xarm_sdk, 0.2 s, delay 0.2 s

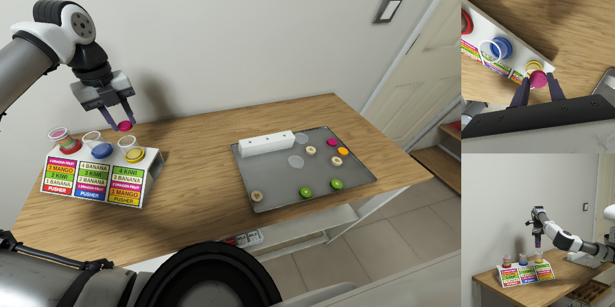R 694 159 191, 0 0 -100, 40 -91 0, 35. Base. Head -15 49. Camera 246 -20 506, 63 -17 -75, -26 -97 0
arm.set_servo_cartesian([694.5, 158.5, 191.3, 179.7, 0.1, 23.8])
arm.set_gripper_position(268)
base.move(0.0, 0.0, 0.0)
head.move(-15.2, 48.9)

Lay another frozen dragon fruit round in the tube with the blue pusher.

arm.set_servo_cartesian([715.3, 252.6, 184.8, 179.9, -0.3, 23.9])
arm.set_gripper_position(248)
